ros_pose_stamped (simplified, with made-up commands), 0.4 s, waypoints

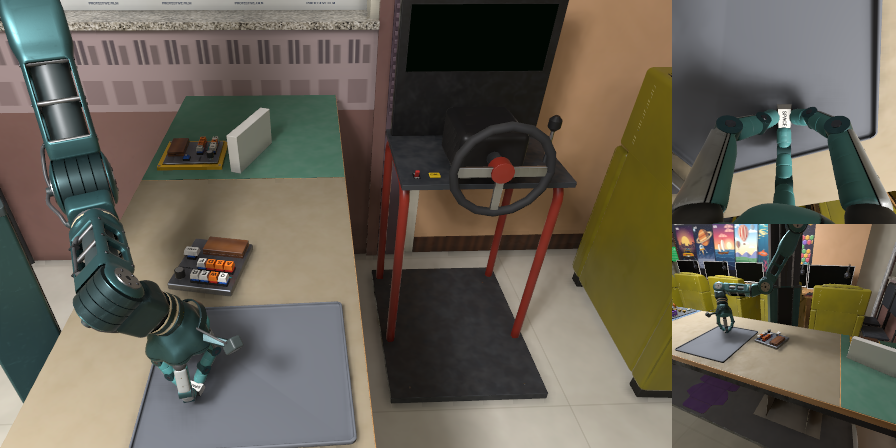R 69 -412 820, 0 0 -100, -100 -9 0, 14, tips 0 -15 152, 14 8 152, -12 7 152. Base. Camera -61 -949 1495, 50 64 -58, 79 -62 1
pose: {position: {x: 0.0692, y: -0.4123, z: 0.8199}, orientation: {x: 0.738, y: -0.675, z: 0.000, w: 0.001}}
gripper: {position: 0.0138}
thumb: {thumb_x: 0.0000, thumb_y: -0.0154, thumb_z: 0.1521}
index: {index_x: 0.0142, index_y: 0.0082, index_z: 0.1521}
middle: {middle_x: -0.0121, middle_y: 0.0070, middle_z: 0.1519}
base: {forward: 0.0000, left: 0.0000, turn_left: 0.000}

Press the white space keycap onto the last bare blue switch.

gripper: {position: 0.0000}
thumb: {thumb_x: 0.0000, thumb_y: -0.0115, thumb_z: 0.1502}
index: {index_x: 0.0090, index_y: 0.0047, index_z: 0.1492}
middle: {middle_x: -0.0072, middle_y: 0.0046, middle_z: 0.1496}
base: {forward: -0.0001, left: 0.0001, turn_left: 0.000}
